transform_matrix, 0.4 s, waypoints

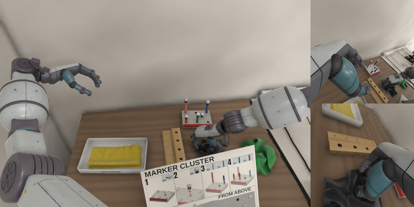R 637 -93 25, -1 -1 -100, 72 69 -1, 40, tips 21 28 153, 30 88 155, 6 88 154. L 807 354 391, -46 -67 -58, -82 57 1, 49, tips 22 -23 154, 30 -93 155, 5 -93 155. Base. Camera 28 240 931, 73 -14 -66, -24 -97 -6
right matrix: -0.694 0.720 -0.006 0.637 0.720 0.693 -0.007 -0.093 -0.001 -0.009 -1.000 0.025; gripper: 0.040; thumb: 0.021 0.028 0.153; index: 0.030 0.088 0.155; middle: 0.006 0.088 0.154
left matrix: -0.325 -0.823 -0.465 0.807 -0.480 0.567 -0.669 0.354 0.815 0.005 -0.579 0.391; gripper: 0.049; thumb: 0.022 -0.023 0.154; index: 0.030 -0.093 0.155; middle: 0.005 -0.093 0.155
base: 0.000 0.000 0.000

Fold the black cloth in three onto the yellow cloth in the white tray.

right matrix: -0.693 0.721 -0.004 0.637 0.721 0.693 -0.006 -0.093 -0.002 -0.007 -1.000 0.020; thumb: 0.021 0.027 0.153; index: 0.030 0.089 0.155; middle: 0.006 0.089 0.154
left matrix: -0.325 -0.823 -0.465 0.807 -0.479 0.567 -0.669 0.354 0.815 0.006 -0.579 0.390; thumb: 0.021 -0.023 0.154
